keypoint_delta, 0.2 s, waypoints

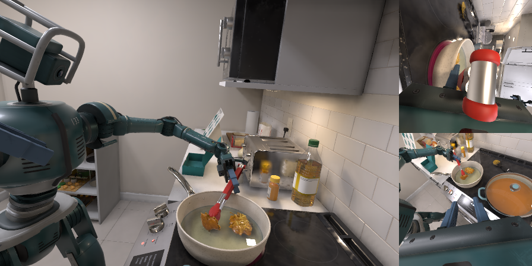R -211 100 259, 55 61 57, 72 -1 -69, 36. L 154 357 673, 17 32 -93, -23 -91 -35, 28. Base. Camera 470, 1 24 97, 100 -6 0

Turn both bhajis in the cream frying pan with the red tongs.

R500500500 L502496503503513504502502504 B500500500
